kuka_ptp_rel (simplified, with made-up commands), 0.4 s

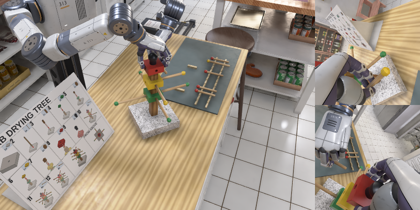R joints 91 16 -58 59 90 -84 -26, 665 -41 291, 0 0 -100, 39 92 0, 57, tips 16 10 124, 21 82 125, 4 81 126, -13 82 122, -28 81 109. L joints 84 37 -72 89 105 -66 -65, 596 70 192, 37 -10 -92, 27 96 0, 3, tips 15 -38 124, 24 -55 126, 6 -56 125, -10 -42 56, -22 -42 51. Torso joints 690. Base. Camera 1229 -622 882, -48 52 -70, 73 68 1

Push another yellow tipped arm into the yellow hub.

R: PTP_REL {A1 0.37, A2 -0.25, A3 0.02, A4 -0.38, A5 0.05, A6 -0.22, A7 0.01}
R: GRIP(38.4)
R: SET_thumb({thumb_x 2.2, thumb_y 32.0, thumb_z -8.0})
R: SET_index({index_x 0.0, index_y -14.6, index_z -3.1})
R: SET_middle({middle_x 0.0, middle_y -6.0, middle_z -2.1})
R: SET_ring({ring_x 0.9, ring_y -2.2, ring_z 0.2})
R: SET_little({little_x -0.1, little_y 1.1, little_z 0.1})
L: PTP_REL {A1 3.30, A2 -6.98, A3 -0.08, A4 -2.77, A5 2.52, A6 -2.20, A7 -1.81}
L: GRIP(0.0)
SET_torso({t1 -3.7})
